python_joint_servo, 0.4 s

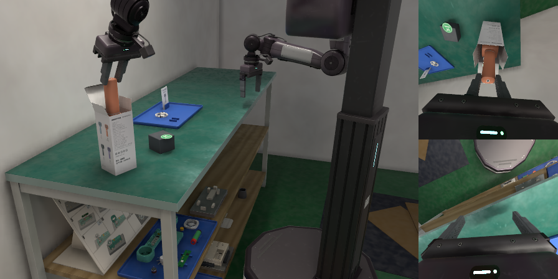R joints -6 -6 1 106 -30 -102 28, 410 -167 61, 0 0 -100, 0 100 0, 110. L joints 66 118 -80 105 -46 14 80, 366 592 261, 50 -4 -87, 8 100 0, 32. Torso joints 821. Base. Camera -417 1181 473, 57 -73 -38, -79 -62 0
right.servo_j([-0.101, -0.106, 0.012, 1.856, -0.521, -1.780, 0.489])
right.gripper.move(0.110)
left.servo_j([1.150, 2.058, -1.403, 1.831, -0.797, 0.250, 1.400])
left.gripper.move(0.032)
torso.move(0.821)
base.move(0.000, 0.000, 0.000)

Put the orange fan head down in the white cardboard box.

left.servo_j([1.118, 1.971, -1.609, 1.773, -0.570, 0.196, 1.383])
left.gripper.move(0.000)
